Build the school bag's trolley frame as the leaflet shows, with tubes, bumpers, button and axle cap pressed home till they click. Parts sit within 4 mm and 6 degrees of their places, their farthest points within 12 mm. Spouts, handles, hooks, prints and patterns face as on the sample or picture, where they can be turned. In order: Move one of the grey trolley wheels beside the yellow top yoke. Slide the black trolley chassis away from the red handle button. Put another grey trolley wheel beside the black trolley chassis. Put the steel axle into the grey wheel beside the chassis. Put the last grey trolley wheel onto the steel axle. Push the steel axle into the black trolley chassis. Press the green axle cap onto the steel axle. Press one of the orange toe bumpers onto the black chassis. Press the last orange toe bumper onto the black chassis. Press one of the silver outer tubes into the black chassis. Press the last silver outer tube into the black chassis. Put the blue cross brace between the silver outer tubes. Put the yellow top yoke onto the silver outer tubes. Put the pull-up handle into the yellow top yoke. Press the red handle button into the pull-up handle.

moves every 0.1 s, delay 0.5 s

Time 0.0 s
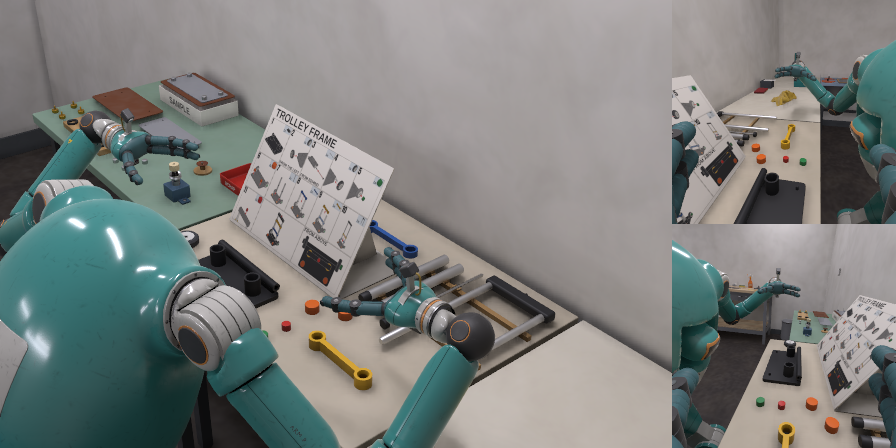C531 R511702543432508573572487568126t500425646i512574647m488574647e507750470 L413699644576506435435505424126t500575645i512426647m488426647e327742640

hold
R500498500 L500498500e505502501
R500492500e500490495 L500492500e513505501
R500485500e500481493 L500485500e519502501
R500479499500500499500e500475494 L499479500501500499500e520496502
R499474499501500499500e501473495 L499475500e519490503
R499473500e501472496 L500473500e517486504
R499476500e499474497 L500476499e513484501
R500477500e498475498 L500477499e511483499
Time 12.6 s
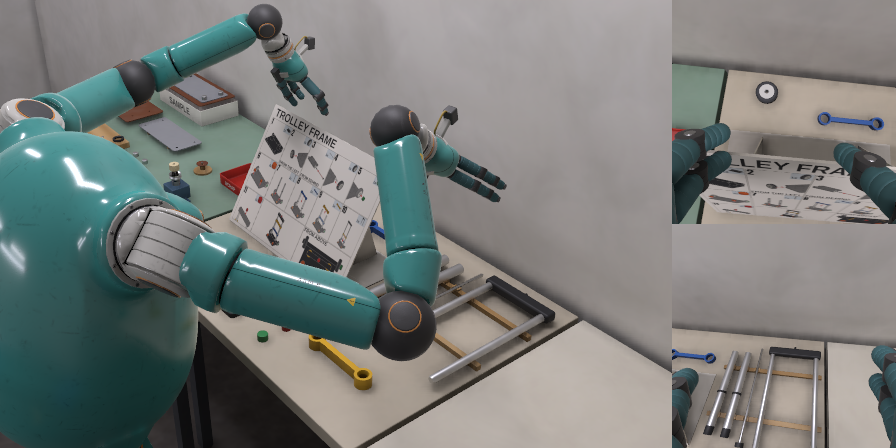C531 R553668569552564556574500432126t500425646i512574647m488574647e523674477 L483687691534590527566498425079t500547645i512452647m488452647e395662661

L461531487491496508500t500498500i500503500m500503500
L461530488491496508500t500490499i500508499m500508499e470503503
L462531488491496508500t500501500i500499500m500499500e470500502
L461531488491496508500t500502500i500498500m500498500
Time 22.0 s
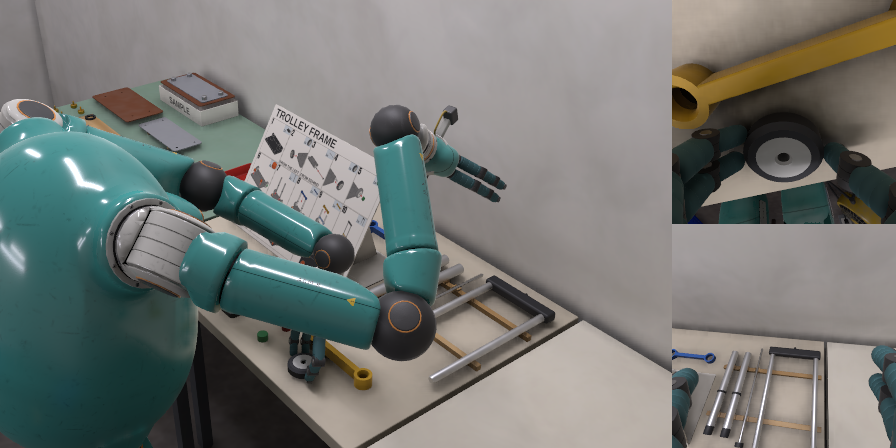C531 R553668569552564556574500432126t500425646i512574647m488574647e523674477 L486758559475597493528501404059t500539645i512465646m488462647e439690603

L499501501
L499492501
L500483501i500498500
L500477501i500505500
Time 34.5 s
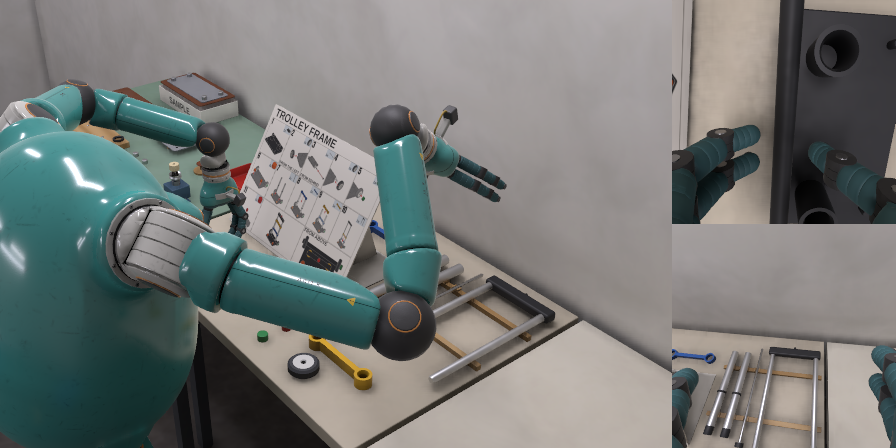C531 R553668569552564556574500432126t500425646i512574647m488574647e523674477 L437747651502600493428497430036t500527645i512474647m488474646e364672664

L500489508501501501500t500504500i500495500m500495500e501490502
L501477516502503501500t500513500i500487500m500487500
L501468523503504501500t500517500i500482500m500482500
L501464526503504502500t500514500m500486500
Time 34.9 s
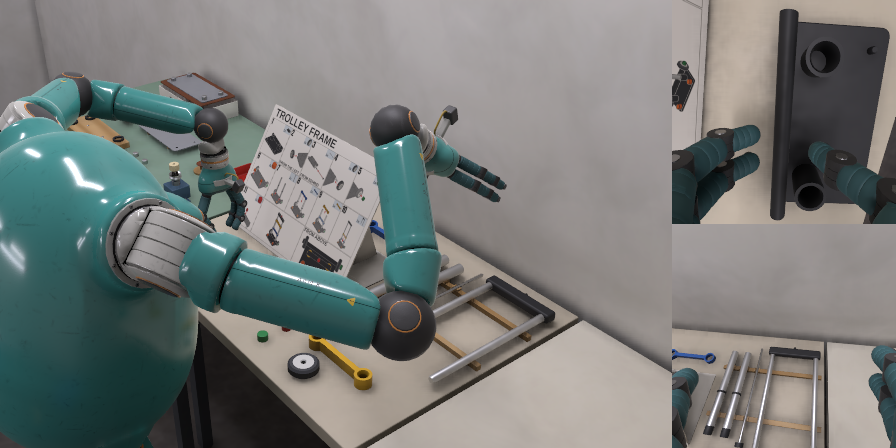C531 R553668569552564556574500432126t500425646i512574647m488574647e523674477 L437740651502600493428497430036t500527645i512474647m488474646e363669665

L501461528504505502500
L501461528504505502500
L501460529504505502500
L501460528504505502500
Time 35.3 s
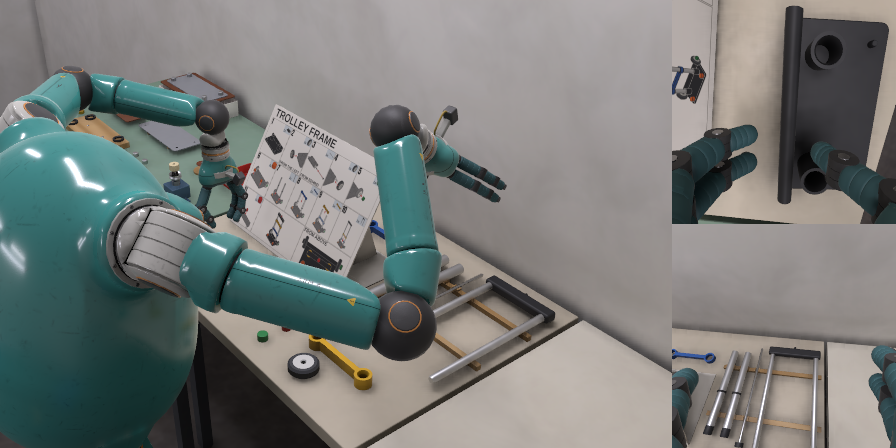C531 R553668569552564556573500432126t500425646i512574647m488574647e523674477 L437735655501600495427498432044t500531645i512470647m488470646e363665666

L501460528504505502500
L501460528504505502500
L501460528504505502500
L502461528504505503500
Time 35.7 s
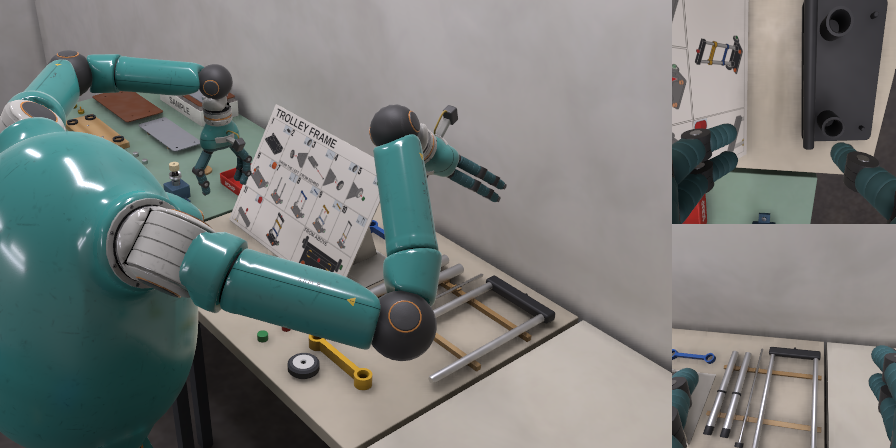C531 R553668569552564556573500432126t500425646i512574647m488574647e523674477 L438719667499600500422499437071t500545645i512456647m488457646e364657666

L502461528504505503500e512481497
L501461528504505502500
L501461528504505502500
L501463526504505502500e516480495
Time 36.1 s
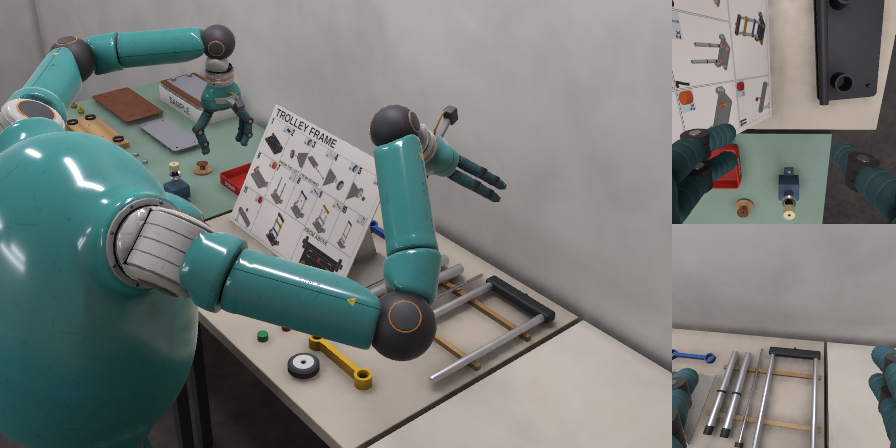C531 R553668569552564556573500432126t500425646i512574647m488574647e523674477 L438701679496600505418500443072t500545645i512456647m488456646e367650666

L501468522503504502500e512478494
L501476516503503501500e510483495
L500489509
hold
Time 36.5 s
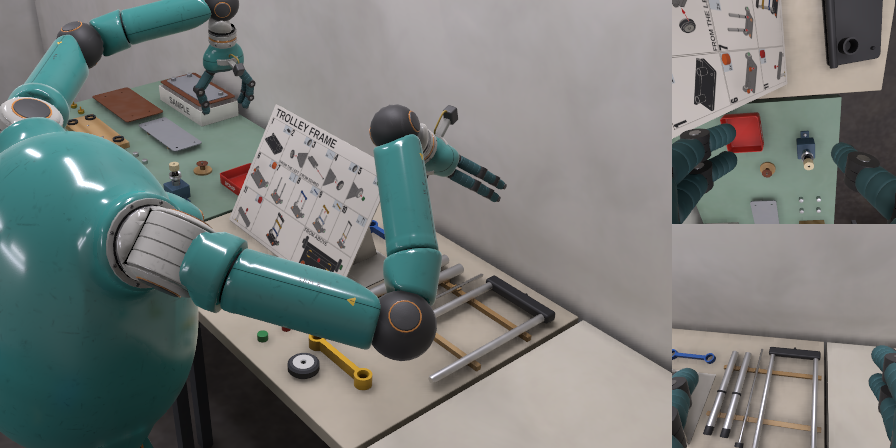C531 R553668569552564556573500432126t500425646i512574647m488574647e523674477 L438683692494599511414500450072t500545645i512456647m488456646e372642665

hold
hold
hold
hold
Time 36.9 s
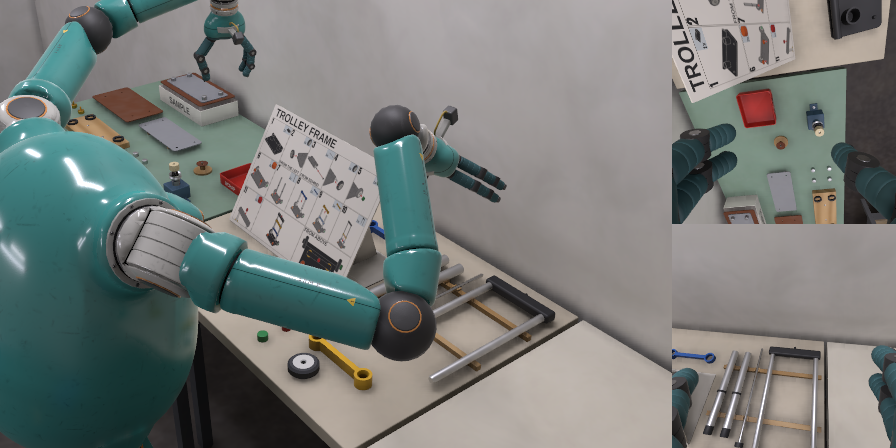C531 R553668569552565556573500432126t500425646i512574647m488574647e523674477 L438669702492598515411499455072t500545645i512456647m488456646e378634663

B501502496
L500500500 B504506486
B508512471
B512519457
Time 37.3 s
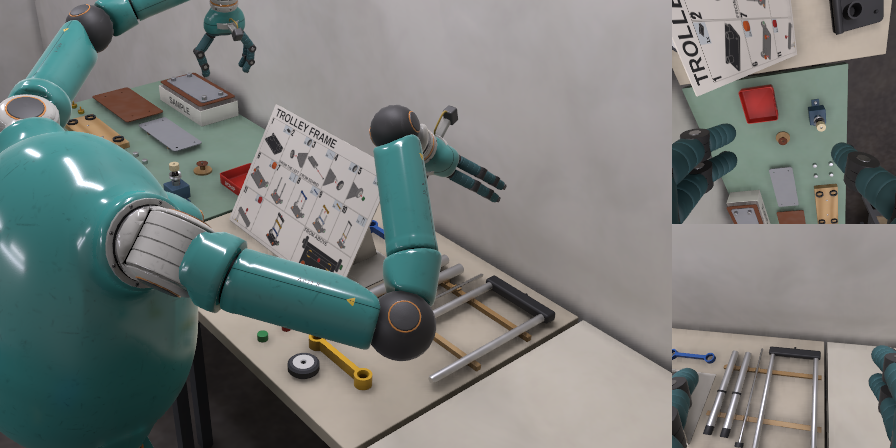C531 R553668569552564556574500432126t500425646i512574647m488574647e523674477 L438668702492598516411500455072t500545645i512456647m488456646e378633663

B515524445
B517527436
B519529431
B520530429
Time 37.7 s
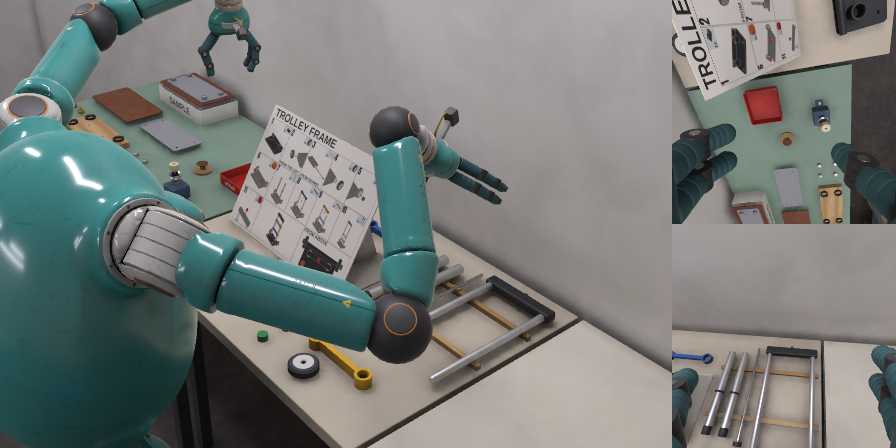C531 R554668566553564555572500430126t500425646i512574647m488574647e521674476 L443668703493598517409500458072t500545645i512456647m488456646e380633665

B520529432
B518526438
B514522447
B511517458
